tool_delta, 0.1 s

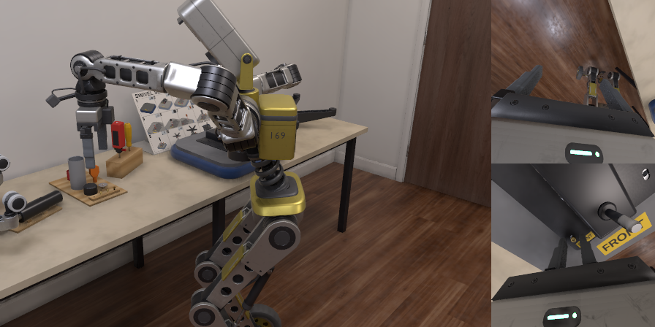R -32 778 2094, 0 100 -1, 96 0 29, 24. L -341 441 1122, 0 100 0, -3 0 100, 110. Base. Camera 1528, 1 38 93, 100 -2 0

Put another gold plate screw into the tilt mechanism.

R494482484500500494500 L500500500
